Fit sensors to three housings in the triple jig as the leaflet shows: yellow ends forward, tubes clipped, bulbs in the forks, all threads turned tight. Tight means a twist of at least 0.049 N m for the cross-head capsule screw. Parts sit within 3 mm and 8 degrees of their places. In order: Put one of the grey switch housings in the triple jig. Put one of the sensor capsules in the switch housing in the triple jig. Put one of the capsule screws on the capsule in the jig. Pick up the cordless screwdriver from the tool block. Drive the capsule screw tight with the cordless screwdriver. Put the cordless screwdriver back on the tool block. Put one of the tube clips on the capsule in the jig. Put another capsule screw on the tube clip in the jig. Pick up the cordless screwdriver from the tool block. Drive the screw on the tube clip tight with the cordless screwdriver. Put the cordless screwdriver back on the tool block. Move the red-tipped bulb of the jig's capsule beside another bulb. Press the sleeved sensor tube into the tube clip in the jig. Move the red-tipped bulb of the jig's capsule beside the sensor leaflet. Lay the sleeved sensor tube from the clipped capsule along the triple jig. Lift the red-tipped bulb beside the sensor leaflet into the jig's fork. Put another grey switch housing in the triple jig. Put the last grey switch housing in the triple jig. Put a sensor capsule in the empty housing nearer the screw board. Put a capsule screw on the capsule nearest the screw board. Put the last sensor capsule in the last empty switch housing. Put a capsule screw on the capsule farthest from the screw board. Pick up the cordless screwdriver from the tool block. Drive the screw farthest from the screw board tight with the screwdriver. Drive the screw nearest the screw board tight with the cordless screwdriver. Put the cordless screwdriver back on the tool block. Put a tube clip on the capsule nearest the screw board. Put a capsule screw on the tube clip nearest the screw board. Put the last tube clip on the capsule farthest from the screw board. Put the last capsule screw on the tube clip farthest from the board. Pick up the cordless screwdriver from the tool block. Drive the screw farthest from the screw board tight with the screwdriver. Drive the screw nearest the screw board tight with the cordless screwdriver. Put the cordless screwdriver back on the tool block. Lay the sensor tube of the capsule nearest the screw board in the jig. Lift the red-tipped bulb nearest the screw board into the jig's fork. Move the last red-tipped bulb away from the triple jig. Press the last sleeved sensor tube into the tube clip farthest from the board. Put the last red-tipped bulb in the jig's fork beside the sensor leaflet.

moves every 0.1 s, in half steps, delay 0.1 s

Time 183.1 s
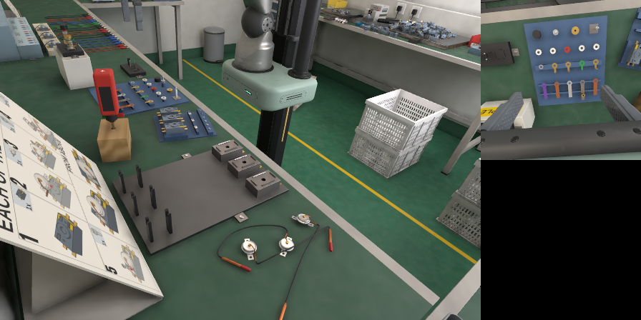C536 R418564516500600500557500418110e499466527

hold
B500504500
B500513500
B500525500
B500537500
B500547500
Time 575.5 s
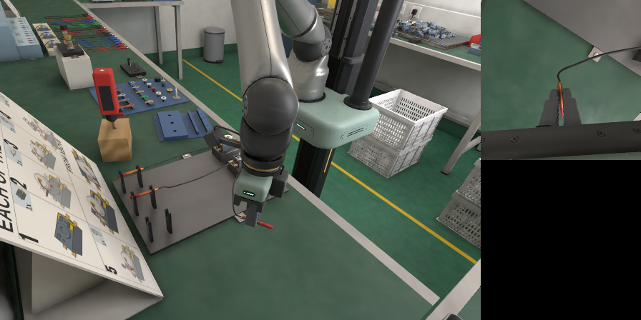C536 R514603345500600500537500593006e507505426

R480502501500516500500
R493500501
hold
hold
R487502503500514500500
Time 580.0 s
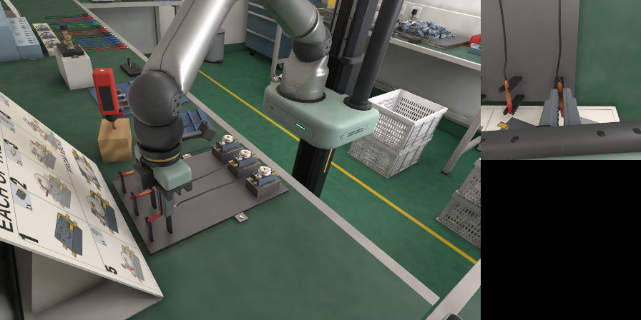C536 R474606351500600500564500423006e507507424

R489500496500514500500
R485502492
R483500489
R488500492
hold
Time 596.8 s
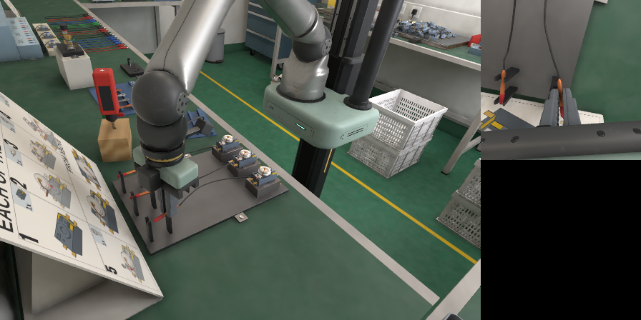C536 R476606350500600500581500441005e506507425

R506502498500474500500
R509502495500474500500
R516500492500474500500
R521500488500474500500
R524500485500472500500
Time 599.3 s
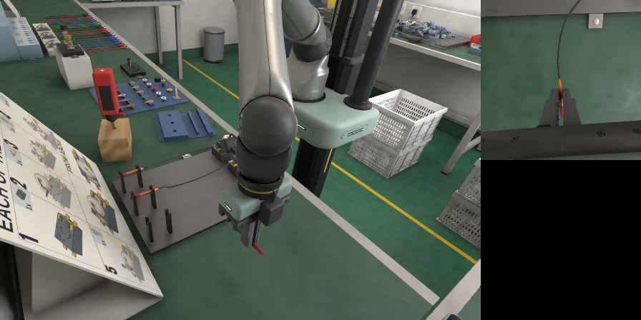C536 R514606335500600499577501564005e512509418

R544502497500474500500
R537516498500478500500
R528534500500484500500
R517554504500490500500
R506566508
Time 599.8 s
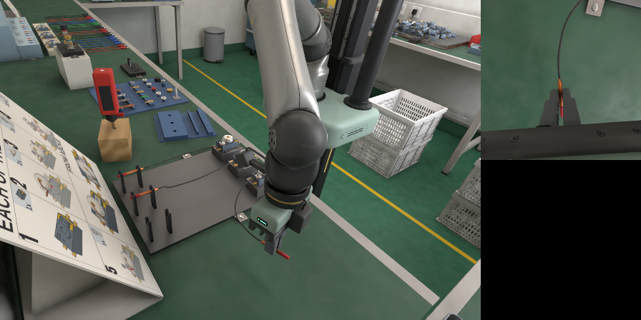C536 R524611335500600499562501578005e515510415

R499562508
R499548508
R499526506
hold
hold
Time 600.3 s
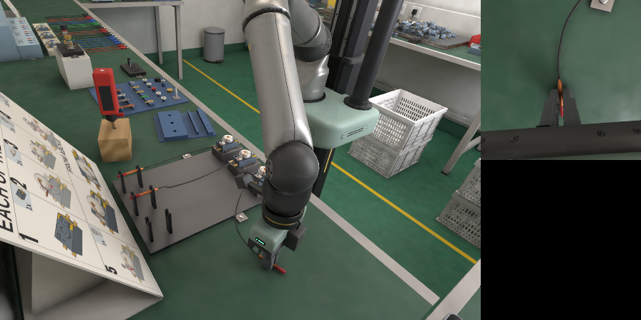C536 R525623337500600499562501579005e514516412

R498502501502500499528
hold
hold
hold
R500496500
R500478500
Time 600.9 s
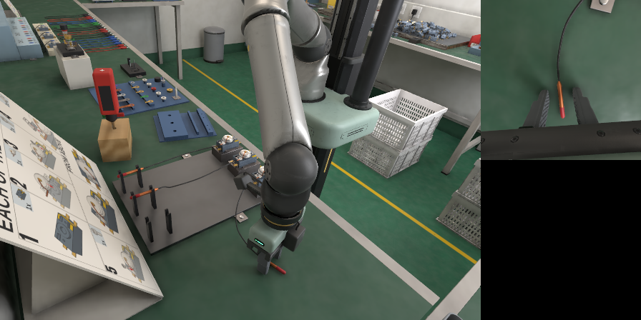C536 R524624337500600500562500579033e514516412

R500458500500502500500
R500456500500514500500
R503466503500528500500e506478510
R505476503500534500500e506482508
R503480503500536500540
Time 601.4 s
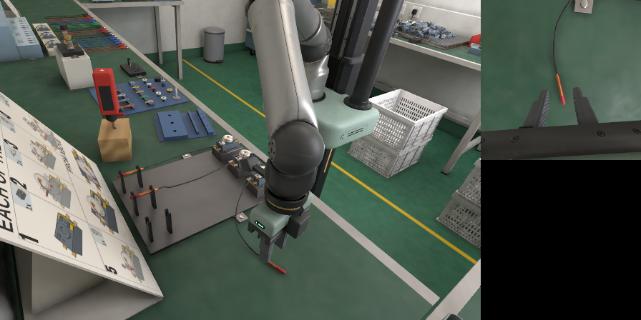C536 R525614337500600500572500569033e515511415

R503482503500536500540
R504484505500536500540
R505484503500536500536
R505484503500536500500
R504484502500536500500
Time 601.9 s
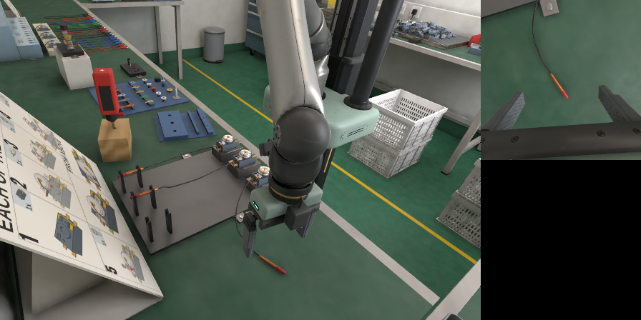C536 R526610338500600500592500540105e519506416

R503482503500534500500
R504484505502534499500
R504482505500536500500
R503484503500536500500
R504484505500536500500
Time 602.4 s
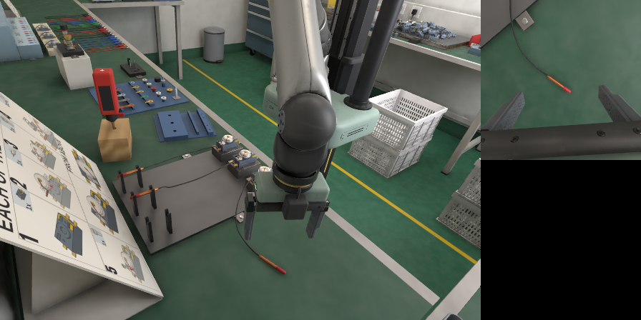C536 R527605339500600499600500506105e523501418

R503484503500536500500
R505482503500534500500
R503482503500534500500
R503484503500536500500
R504484505500536500500
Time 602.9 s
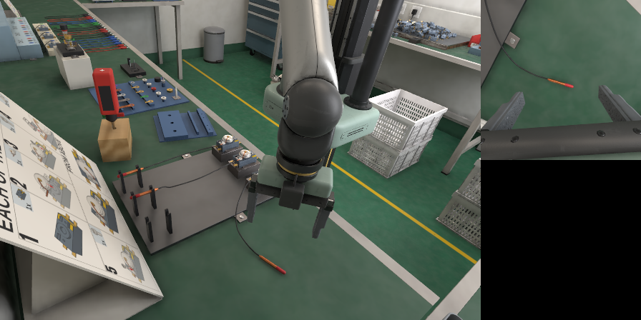C536 R528600340500600499596500472105e527497419

R504482505500536500500
R503484503500536500500
R503484503500534500500
R505482503500534500500
R504484505500536500500e506492508
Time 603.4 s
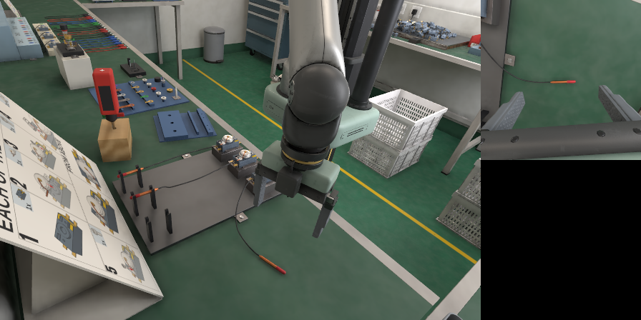C536 R529595341500600499581500441105e531493421

R505484503502536499500e505492506
R503484503500534500500
R503488503500526500500
R503492503500518500500
R500494500500510500500
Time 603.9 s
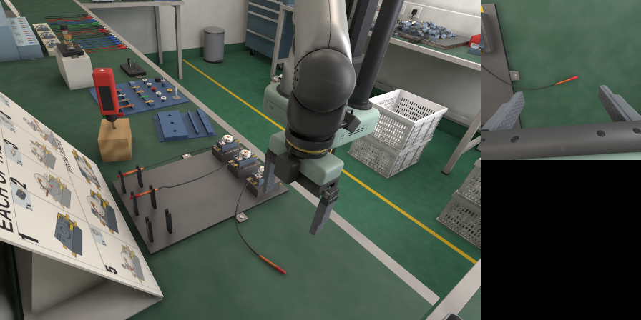C536 R530592342500600500560500420105e534491422

hold
hold
hold
R489500517
R475502536
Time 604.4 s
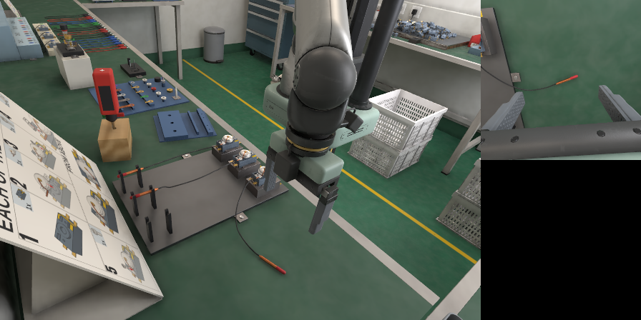C536 R530591343500600500557500418105e534490422

R461500556
R456500566
R462500558
R474500537
R489500517
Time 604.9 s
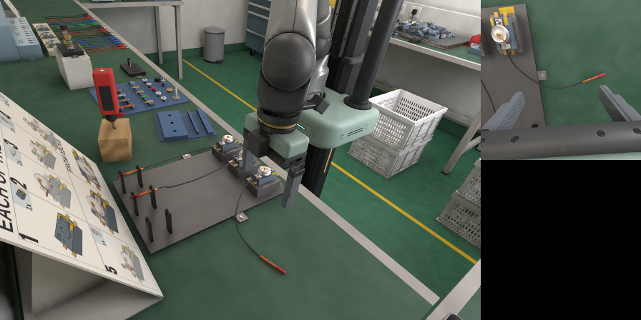C536 R519591357500600500557500418105e531484432

R497500505
hold
hold
R496508508502494496460
R493516519505486493460
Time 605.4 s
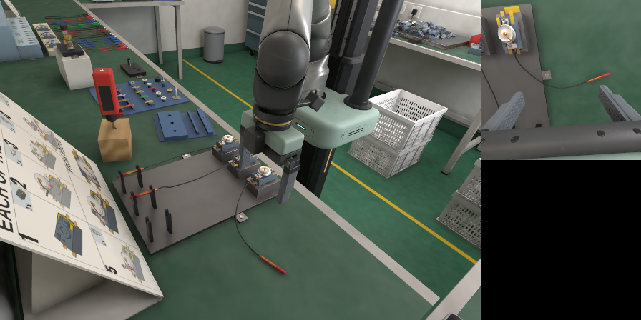C536 R518591359500600500558500419105e531483433

R490524529508476491460
R490530537511470488460
R486534543511470488460
R486534543511468488500
R487532540514468488500
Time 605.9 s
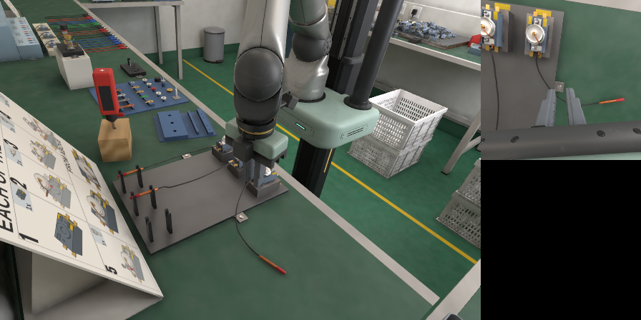C536 R515599368509599510576500435014e523486434

R485530538514470491500
R489526530510478494500
R492522522507486496500
R499526514504492499500
R502530512
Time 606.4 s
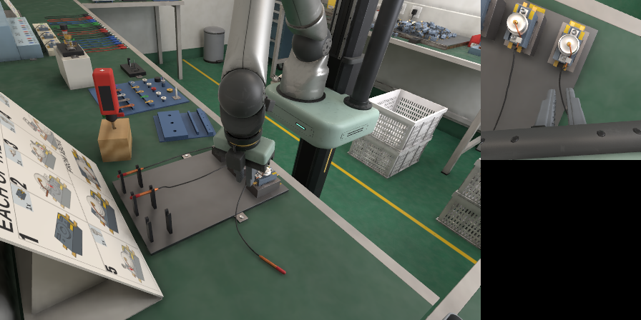C536 R512607376512597521588500453014e517491432

R504530507
R504524505
R503514503
R500506500
R500502500
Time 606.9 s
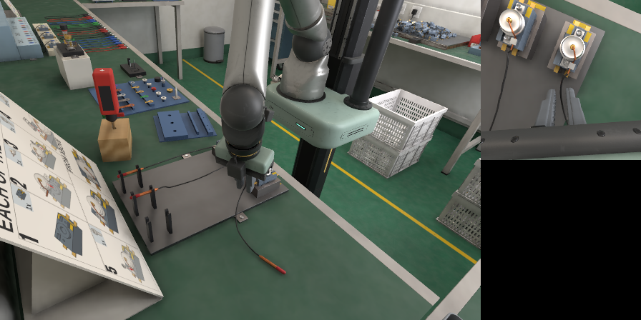C536 R513613378511597522589500454014e516493430

hold
R500500500500500500486
hold
hold
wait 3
R498500501499508498500
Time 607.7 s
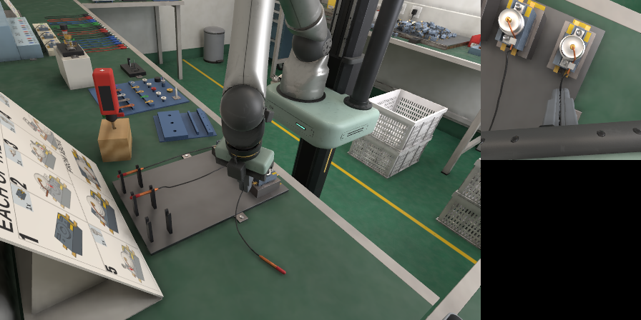C536 R513613378511597522589500454001e516494430

R498500501499516498500
R498502501499520498500
R497502500499522498500
R496502501499524498500
R497502500496524498500
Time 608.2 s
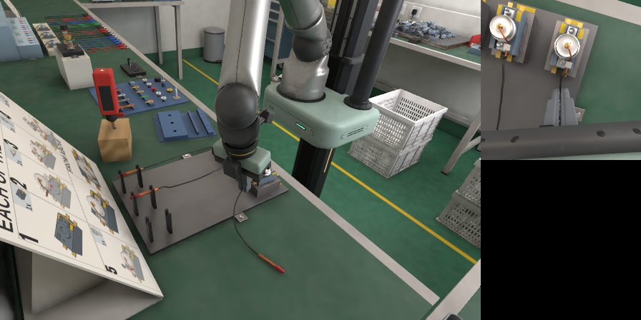C536 R513613378516597519581498441001e515493431

R497502500496524498500
R497502500497524500500
R497502500497524500500
R497502500497524500500e492498512
R496502501497524500500
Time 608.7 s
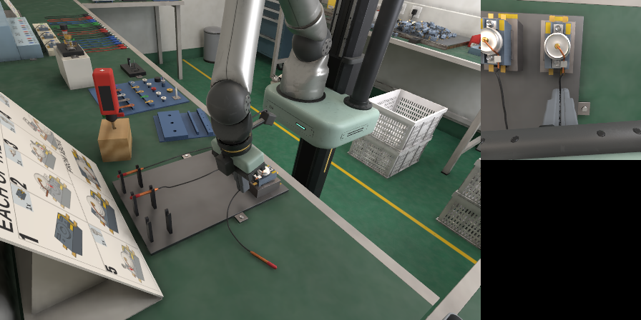C536 R512614378520597512565496424000e514492433

R497502500497524500500
R497500500496522501500
R497500500495522507500
R497500500495522509500
R496498498495520512500
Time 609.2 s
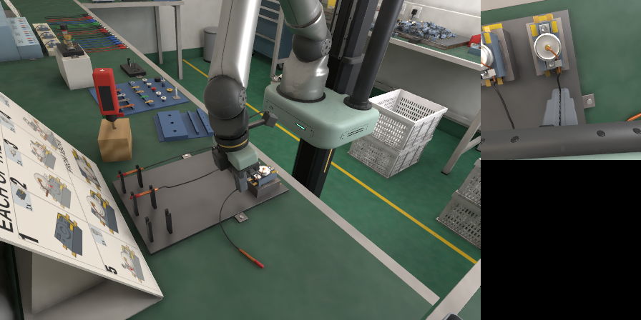C536 R511614379521598505549494413000e514490436

R496498501495520512500
R497498500495522512500
R496498501496522511500
R497498503498522510500
R497500500498522510500
